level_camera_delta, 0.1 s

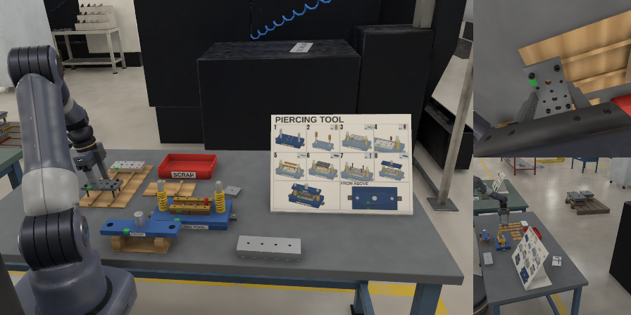R -472 578 1062, 18 98 -4, 13 2 99, 60. Base. Camera 650, -2 43 90, 100 4 0

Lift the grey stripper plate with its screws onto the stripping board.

R500503501500500500490 B500500500
